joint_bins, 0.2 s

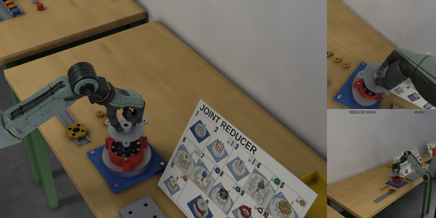R joints -23 15 105 10 -84 -15, 579 273 965, 0 0 -100, 76 65 -1, 16, tips 20 32 149, 20 81 150, 9 54 76, -13 52 68. Torso joints 730. Base. Camera 845 -795 1975, -11 75 -66, 99 14 0

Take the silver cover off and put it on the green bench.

112 136 117 118 133 142 4 128 128 128 128 128 128 128 128 128 128 128 128 128 128 128 128
